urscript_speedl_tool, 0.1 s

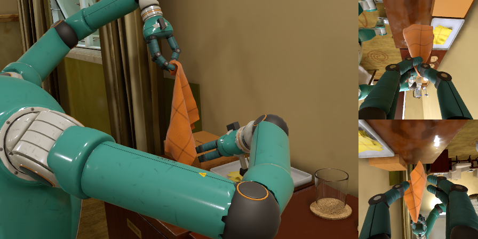R 58 352 982, -47 42 78, -86 0 -52, 36, tips 0 -27 145, 12 26 146, -12 26 147. L -34 155 1172, 28 90 -32, 85 -8 52, 0, tips 0 1 145, 12 1 145, -12 -5 147. Base. Camera 520, -2 26 97, 100 7 0

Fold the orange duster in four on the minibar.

speedl(in_tool([0.000, 0.000, 0.000, 0.00, 0.00, 0.00]), a=5) # right
rq_move(182) # right
set_thumb([0.000, 0.000, 0.000]) # right
set_index([0.000, 0.000, 0.000]) # right
set_middle([0.000, 0.000, 0.000]) # right
speedl(in_tool([0.000, 0.000, 0.000, 0.00, 0.00, 0.00]), a=5) # left
rq_move(255) # left
set_thumb([0.000, 0.000, 0.000]) # left
set_index([0.000, 0.000, 0.000]) # left
set_middle([0.000, 0.000, 0.000]) # left
set_base([-0.030, 0.163, -0.01])
